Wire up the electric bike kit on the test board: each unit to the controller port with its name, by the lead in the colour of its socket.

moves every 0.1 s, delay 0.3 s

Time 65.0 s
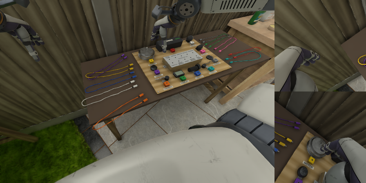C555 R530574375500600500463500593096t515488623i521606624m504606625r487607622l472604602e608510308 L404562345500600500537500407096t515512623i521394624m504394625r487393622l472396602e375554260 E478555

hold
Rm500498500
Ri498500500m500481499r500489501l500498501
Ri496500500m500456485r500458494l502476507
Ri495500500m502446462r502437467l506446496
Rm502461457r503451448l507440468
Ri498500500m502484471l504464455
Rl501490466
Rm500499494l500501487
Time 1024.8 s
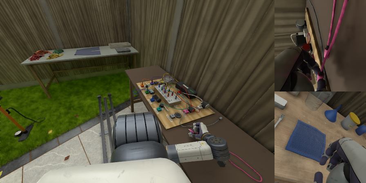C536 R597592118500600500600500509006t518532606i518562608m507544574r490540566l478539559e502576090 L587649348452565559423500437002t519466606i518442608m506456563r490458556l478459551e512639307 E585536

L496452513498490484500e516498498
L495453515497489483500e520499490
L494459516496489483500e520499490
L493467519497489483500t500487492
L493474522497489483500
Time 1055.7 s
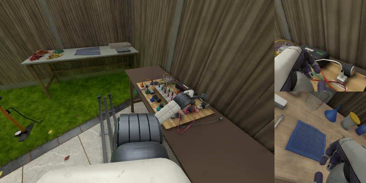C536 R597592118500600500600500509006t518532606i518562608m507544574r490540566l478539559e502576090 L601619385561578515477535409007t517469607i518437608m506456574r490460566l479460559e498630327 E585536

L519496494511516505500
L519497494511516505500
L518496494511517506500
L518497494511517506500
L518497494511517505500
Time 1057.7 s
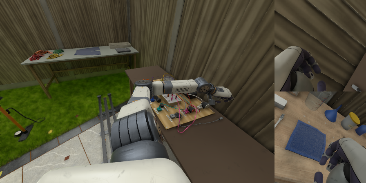C536 R597592118500600500600500509006t518532606i518562608m507544574r490540566l478539559e502576090 L637612373545587519411541521007t517469607i518437608m506456574r490460566l479460559e513582365 E585536

L514497494509513504500
L510498496507510503500
L506499498
L502500499501502501500
hold
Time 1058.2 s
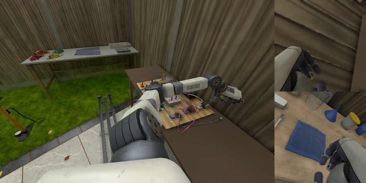C536 R597592118500600500600500509006t518532606i518562608m507544574r490540566l478539559e502576090 L646610369543588523418527550007t517469607i518437608m506456574r490460566l479460559e527585361 E585536

hold
hold
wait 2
B498507495
B495518488
B492532479
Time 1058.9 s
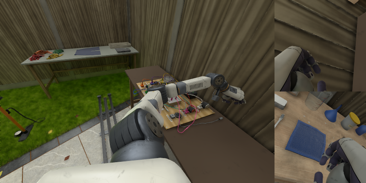C536 R597592118500600500600500509006t518532606i518562608m507544574r490540566l478539559e502576090 L647610369542588523420524554007t517469607i518437608m506456574r490460566l479460559e530586360 E585536

B489543471
B485552465
B481559460
B479561459
B478560459
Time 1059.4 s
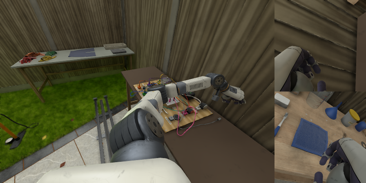C536 R597592118500600500600500509006t518532606i518562608m507544574r490540566l478539559e501576091 L647610369542588524420524554007t517469607i518437608m506456574r490460566l479460559e529586361 E585536

B477556461
B478549465
B481539471
B486527479
B491516487
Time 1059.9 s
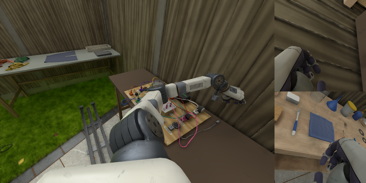C536 R597592118500600500600500508006t518532606i518562608m507544574r490540566l478539559e502576090 L647610369542588523420524554007t517469607i518437608m506456574r490460566l479460559e530586359 E585536

hold
hold
hold
L501500500
hold
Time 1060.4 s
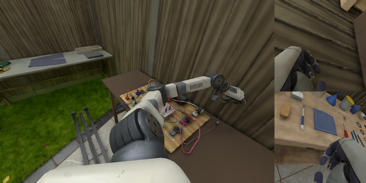C536 R597591118500600500600500508006t518532606i518562608m507544574r490540566l478539559e502576089 L647610369542588523420525554007t517469607i518437608m506456574r490460566l479460559e530586359 E585536

hold
hold
hold
hold
E487505
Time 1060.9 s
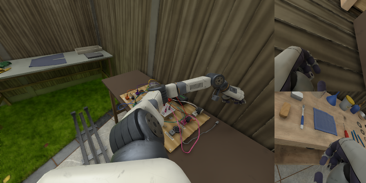C536 R597592118500600500600500509006t518532606i518562608m507544574r490540566l478539559e502576090 L647610369542588523420524554007t517469607i518437608m506456574r490460566l479460559e530586360 E585536

E464513
E441521
E437523
E454517
hold
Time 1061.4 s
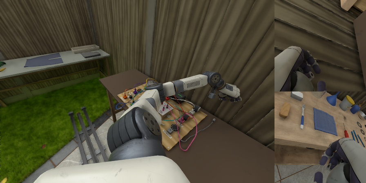C537 R602591123500600500599500513006t518532606i518562608m507544574r490540566l478539559e508575090 L641610376541588525417524551007t517469607i518437608m506456574r490460566l479460559e524585361 E582537

hold
hold
hold
hold
hold
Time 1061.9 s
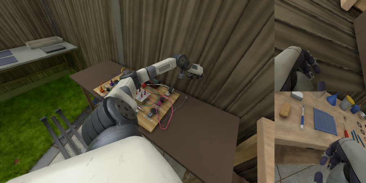C542 R623590148500600500594500535006t518532606i518562608m507544574r490540566l478539559e539574096 L604608404535588534408524531007t517469607i518437608m506456574r490460566l479460559e494583363 E569542

L500510500502503502500t500502500i500499500
L500522500504506503500
L500534500505509505500
L500538500506510506500
L499540500507511506500
L499541500507511506500
L499541500507511506500
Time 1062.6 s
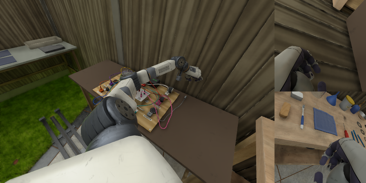C542 R623590149500600500594500535006t518532606i518562608m507544574r490540566l478539559e539574096 L604615404534587535410520538010t517471607i518436608m506456574r490460566l479460559e495586362 E569542

L500539500506510506500
L500531501505508505500
L499523500504506504500
L499513500503504502500
hold
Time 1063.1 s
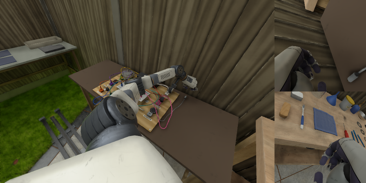C542 R623590149500600500594500535006t518532606i518562608m507544574r490540566l478539559e539574096 L603635404532586539417505555010t517471607i518436608m506456574r490460566l479460559e501591359 E569542

hold
hold
L500505499503500497500
L500512499508500494500
L499520498512500491500
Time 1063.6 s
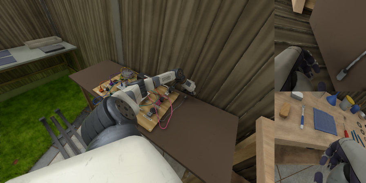C542 R623590149500600500594500535006t518532606i518562608m507544574r490540566l478539559e539574096 L603641404531586541420500561010t517471607i518436608m506456574r490460566l479460559e503593358 E569542

L499522498514500490500
L499524498514500490500
L500522498512500491500
L500520499507500494500e495513492
L499517500503500497500
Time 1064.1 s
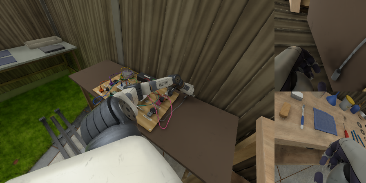C542 R623590149500600500594500535006t518532606i518562608m507544574r490540566l478539559e539574096 L603647404540576552420500561010t517471607i518436608m506456574r490460566l479460559e497598356 E569542

L500511501
hold
Lt501500500i500499500
hold
hold
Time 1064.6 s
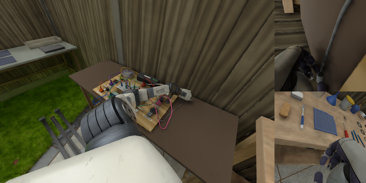C542 R623589149500600500594500535006t518532606i518562608m507544574r490540566l478539559e539574096 L603655404546565560421500561010t517471606i518436608m506456574r490460566l479460559e495604352 E569542

L500504499
L500505499
hold
Lt502500501
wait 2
Lt501495501i500504501
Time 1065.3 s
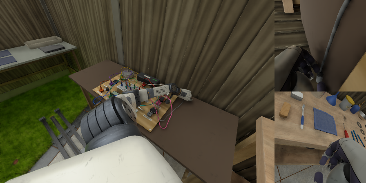C542 R623589149500600500594500535006t518532606i518562608m507544574r490540566l478539559e539574096 L603655405546565560420500561010t517470606i518436607m506456574r490460566l479460559e495605352 E569542

Lt501495500
Li501505500
Li501505500
Li501505500
Lt500503500i500505500
Lt501498498i501505497
Lt502485492i503515490m500500497r500500498l500500498
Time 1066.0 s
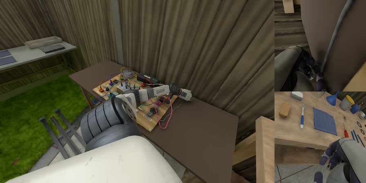C542 R623590149500600500594500535006t518532606i518562608m507544574r490540566l478539559e539574096 L604655404546565560420501561003t517466606i518439608m506456574r490460566l479460559e495605353 E569542

Lt504474484i506523483r500500497
Lt504473481i505526480m500500497l501500497
L498504500i505526480m500500497r500500497
L499500501m500500497r500500497l501499498
L499495501i506527479m500500497r500500497l500500498
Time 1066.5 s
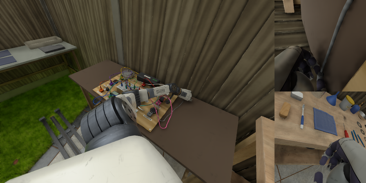C542 R623590149500600500594500535006t518532606i518562608m507544574r490540566l478539559e539574096 L604655404546565560420501561001t518465606i519441607m506456572r490460564l479460558e495605352 E569542

L499489501m500500497r500500497l500500498
L500483500t503477483i505525481m500500497l500500498
L500481499t502481487i504522485m500500497r500499497l500499498
L500484500t501485490i503518489m500500497l500499498
L500492500t501488492i502514491m500500497r500499497l500499498
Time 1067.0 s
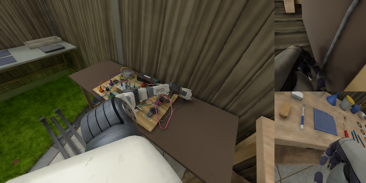C542 R623589149500600500594500535006t518532606i518562608m507544574r490540566l478539559e539574096 L603653404546566560420500561001t518464606i518441608m506456567r490460560l479460554e494603353 E569542

L500498500r500499498l500499498
Lt501488493m500499498
hold
Lm500499500r500498500
L499498500
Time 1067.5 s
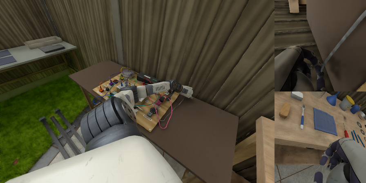C542 R623589149500600500594500535006t518532606i518562608m507544574r490540566l478539559e539574096 L603647404546566560421500561000t518464605i522442608m506456563r490459556l478458551e492601355 E569542

L497490499496498501500
L494478497491495502500
L491466496486493502500
L488460494483492502500
L484462493482492503500
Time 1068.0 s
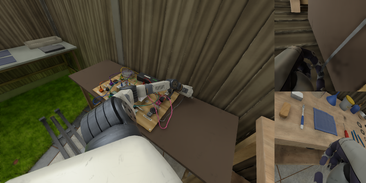C542 R623589149500600500594500535006t518532606i518562608m507544574r490540566l478539559e539574096 L602645404544568558420502559001t517464605i522442608m506455562r490457556l478458550e491600355 E569542

L480468491481492503500t503488494
L475474489481491503500e477476509
L472480488481491503500e473474508
L469485486482491503500
L466489485481492502500
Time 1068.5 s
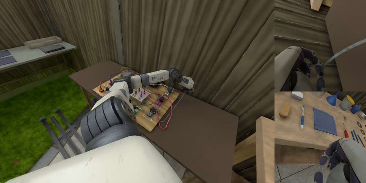C542 R623589149500600500594500535006t518532606i518562608m507544574r490540566l478539559e539574096 L594629400534584542412513546001t518464605i522442608m506455562r490457556l478458550e484590361 E569542

L464492484481492502500
L464494485481492503500t503485492i500517489
L467496486483492503500t503482489i501519486
L471497486485493502500t503485492i501516489
Re500500500 L474499486486494502500t502487493i502513492e493434501
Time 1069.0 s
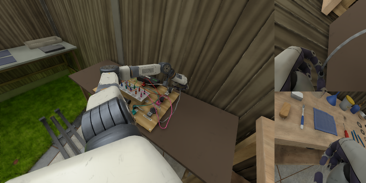C542 R623589149500600500594500535006t518532606i518562608m507544574r490540566l478539559e539574096 L578623392526595518406520527001t518464606i522442608m506455562r490457556l478458550e469575364 E569542

L470500485485493503500e496440497
L464501485483492503500e491456493
L461502485482491502500e483472490
L461504483481491502500e478485489
L461505483481491503500e476495489
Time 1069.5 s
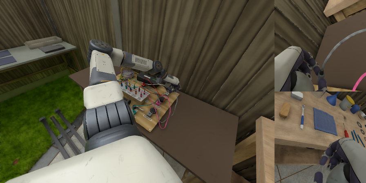C542 R623590149500600500594500535006t518532606i518562608m507544574r490540566l478539559e539574096 L562622384520598496403520509002t520465607i518442608m506455562r490457556l478458550e461547364 E569542

L462507483481492503500e473502488
L462509482481492503500t500485491i503514491e471508487
L462511482481492503500t500487492i503513492e472511487
L463513483482492503500e474512487
L465516484482492503500e476514487
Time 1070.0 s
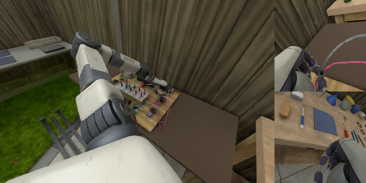C542 R623589149500600500594500535006t518532606i518562608m507544574r490540566l478539559e539574096 L544624375519593469402517489002t520465607i518442608m506455562r490457556l478458550e451539359 E569542

L469520485482491503500e480519489
L474523488483492503500e484521491
L481521491486494503500e489520494
L487517494490496502500t499485492i503514492e493516496
L494509497494498501500
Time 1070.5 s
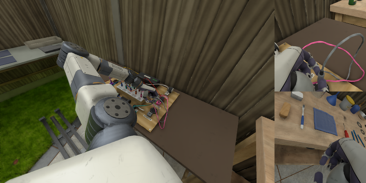C542 R623590149500600500594500535006t518532606i518562608m507544574r490540566l478539559e539574096 L527631366522580445405506471002t520465607i518442608m506455562r490457556l478458550e438546353 E569542

hold
hold
hold
L500501499
L502506494498504499500
